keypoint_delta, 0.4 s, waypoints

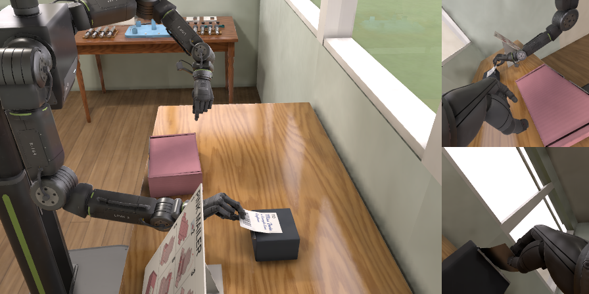R 46 680 757, 89 40 -21, 42 -91 3, 0, tips 12 32 104, 20 41 105, 5 42 105, -8 35 48, -18 34 44. L -91 604 1176, -20 98 -5, -20 1 98, 23, tips 13 -14 104, 13 -64 105, 5 -37 62, -8 -33 56, -18 -33 50. Base. Camera 1567, 0 53 85, 100 1 0

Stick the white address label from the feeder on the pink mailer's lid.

R478424498500500500500500500t501509497i499494498m500496498r500500500l500500500 L500501500499500505501500496t500500500i501500500m500500500r500500500l500500499 B500500500
